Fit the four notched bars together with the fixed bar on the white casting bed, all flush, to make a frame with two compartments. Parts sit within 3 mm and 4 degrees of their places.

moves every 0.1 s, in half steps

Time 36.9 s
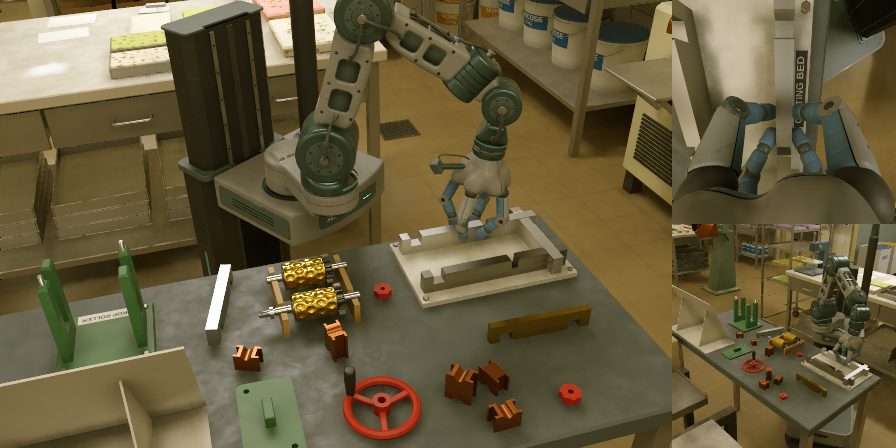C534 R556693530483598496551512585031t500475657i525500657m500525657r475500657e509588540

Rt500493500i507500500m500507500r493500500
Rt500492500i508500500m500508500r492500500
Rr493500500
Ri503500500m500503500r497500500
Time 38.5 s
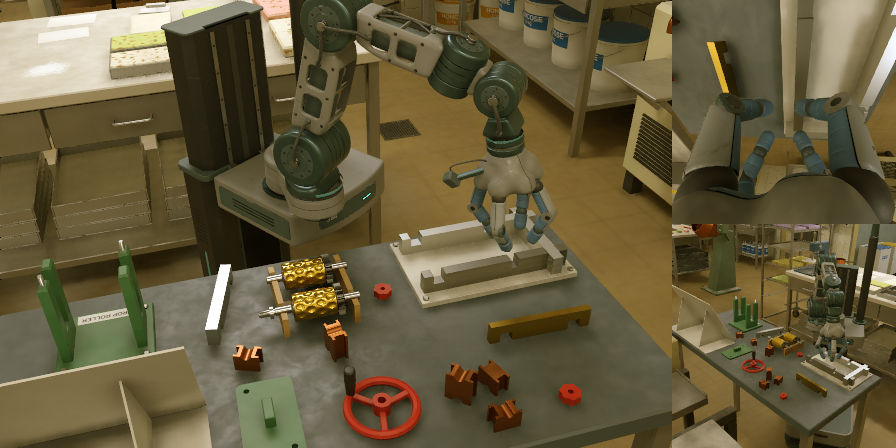C534 R570673493517598496553494585046t500467658i533500657m500533657r467500657e498588531

R535512393506500477500
R534524395512500479500
R531536405515500482500
R525548420514500486500
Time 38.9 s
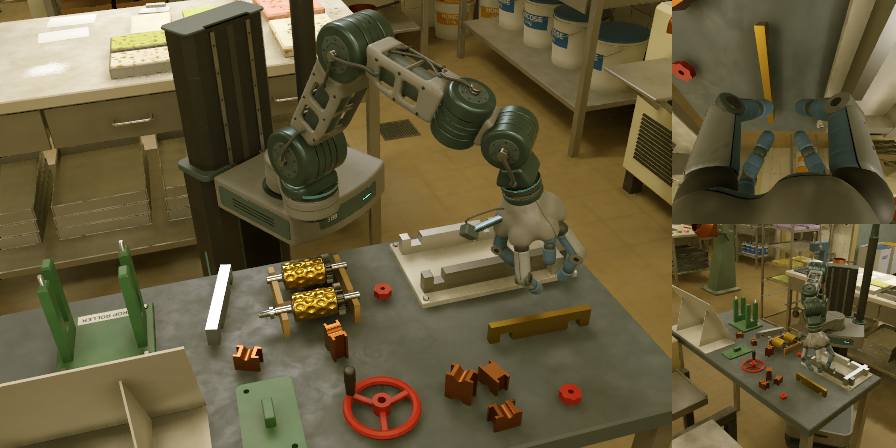C534 R577679472530595504551480584046t500467658i533500657m500533657r467500657e504595515

R517544447508500490500
R511530474504500495500
R505514493
R502506501
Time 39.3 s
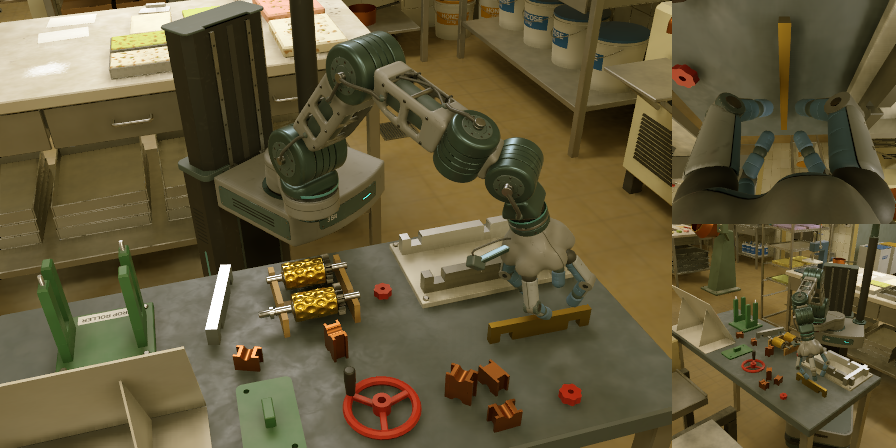C534 R579684466533594507550476583046t500467658i533500657m500533657r467500657e508600507

hold
hold
hold
R500508500t500503499i498500499m500498499r502500499
R500516500t500506498i493500498m500493498r507500498
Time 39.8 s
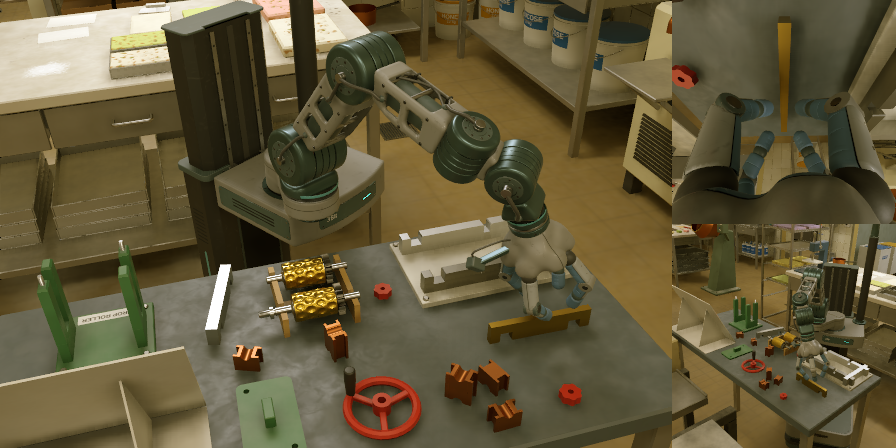C534 R579685466533594507550476583044t500469657i533500657m500532657r468500657e508601507

R499526502t500502500i498500500m500498500r502500500
R501534503t500503499i495500499m500495499r505500499
R500538500t500496501i503500502m500503502r497500502
R500538500e502514490
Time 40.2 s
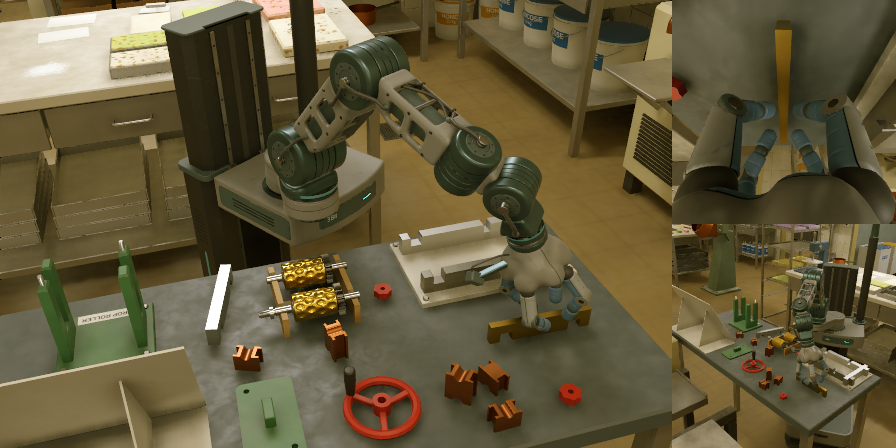C534 R579693467533594507550476583040t500470657i530500657m500529657r470500657e509602505

R500528500i503500501m500503501
R500518500
R500510500
hold
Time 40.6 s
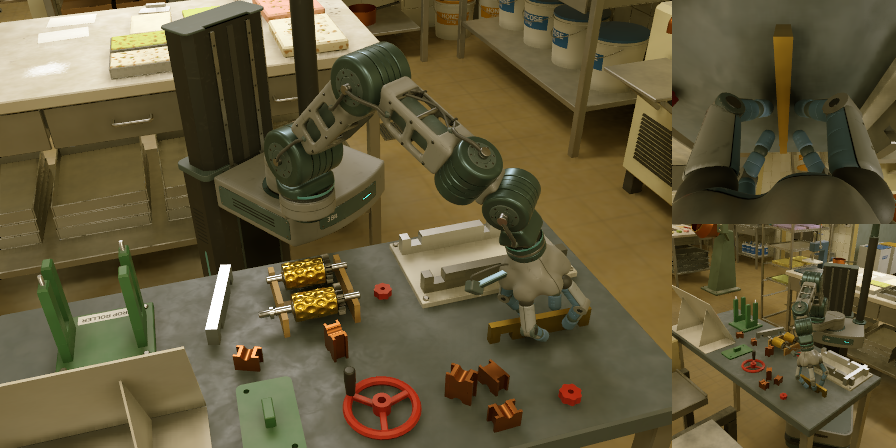C534 R579696467533594507550476583044t500468657i532500657m500532657r468500658e509604504

hold
hold
Rt500505500i496500500m500496500r506500500
hold
Rt500505500i496500500m500496500r506500500
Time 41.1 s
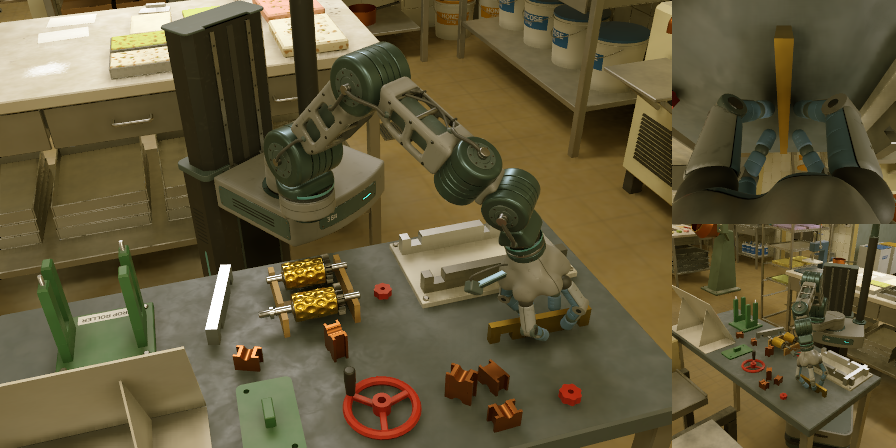C534 R579696467533594507550476583039t500471657i529500657m500529657r472500658e509604504

Rt500505500i496500500m500496500r506500500
Rt500505500i496500500m500496500r506500500
Rt500505500i496500500m500496500r506500500
Rt500505500i496500500m500496500r506500500
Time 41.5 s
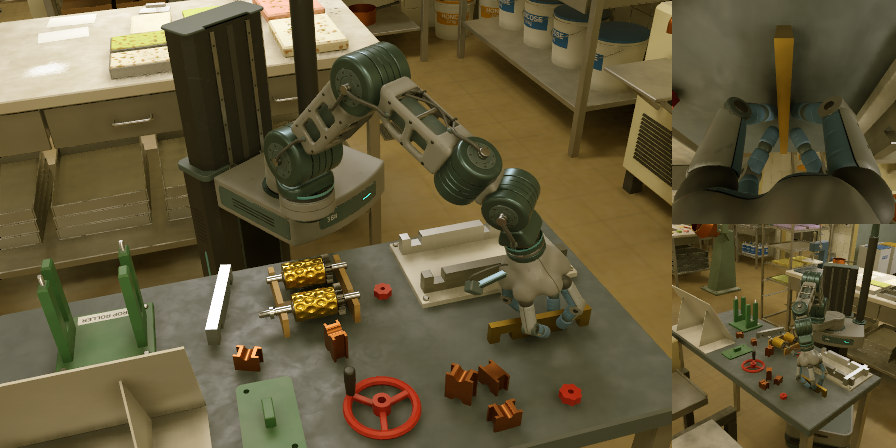C534 R579696467533594507550476583028t500477657i525500657m500525657r478500658e509604504

Rt500505500i496500500m500496500r506500499
Rt500505500i496500500m500496500r501500499
Rt500500499i496500500m500496500
Ri498500500m500501500
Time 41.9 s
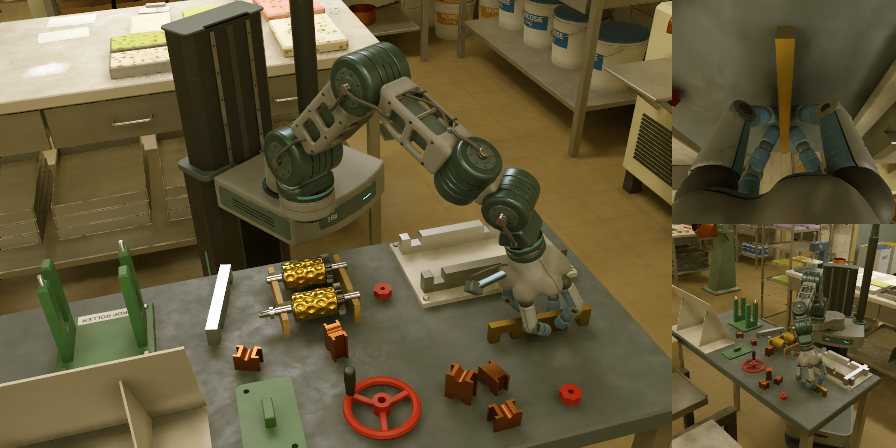C534 R579696466533594507550476583021t500481658i521500658m500521658r480500658e509604504

Rt500510495i487500493m500487493r517500492
Rt500519491i476500486m500476486r528500485
Rt500520490i474500484m500474484r529500483
R500496500t500517491i475500485m500475485r526500484
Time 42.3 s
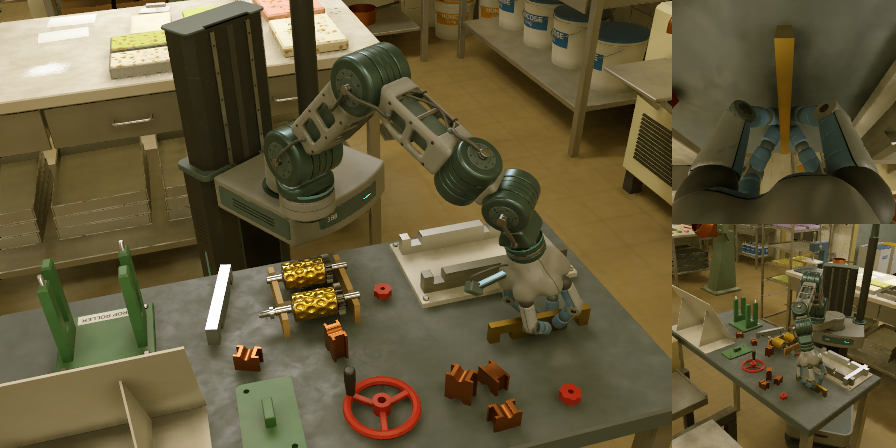C534 R579697467533594507550476583016t500484656i519500656m500519656r484500656e509604504

R500488500
R500476500
R500462500t500519490i472500482m500472483r529500482
R500456500t500521488i468500479m500469480r532500479
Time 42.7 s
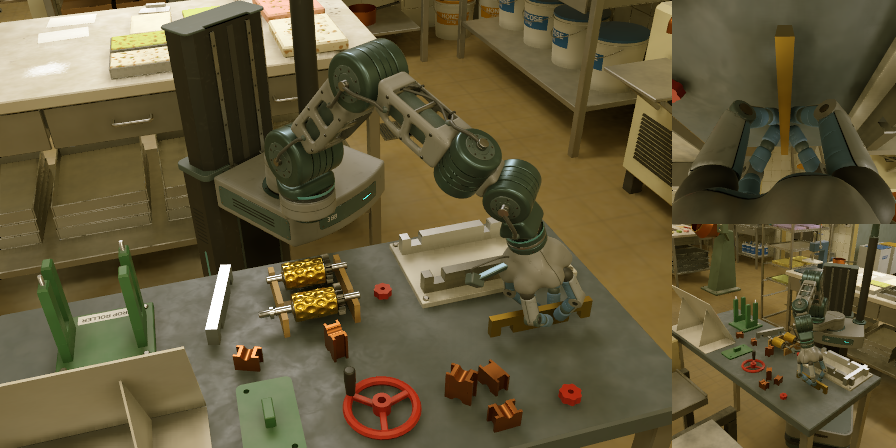C534 R579691467534594507550476583016t500484656i519500656m500519656r484500656e508603505

R498458499t500523486i465500475m500466476r535500475
R499466502
R499480502
Ri466500476
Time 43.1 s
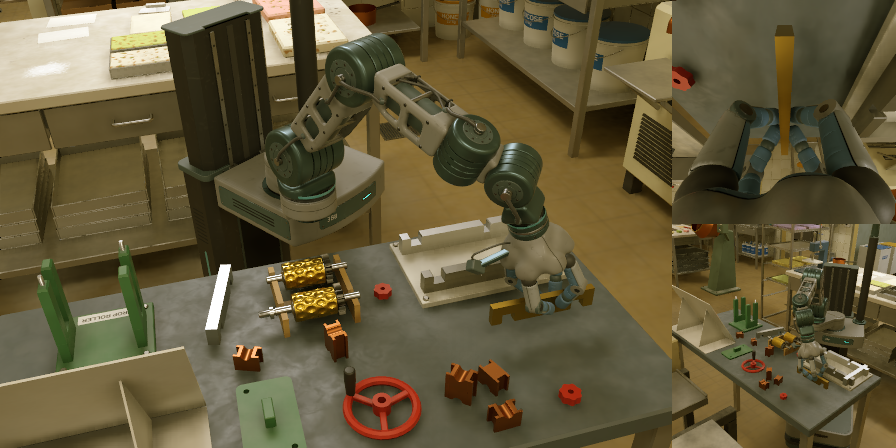C534 R579686467533594507550476583015t500484656i518500656m500518656r484500656e507601506

hold
R498496499
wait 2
R499490502
R500482506499502502500
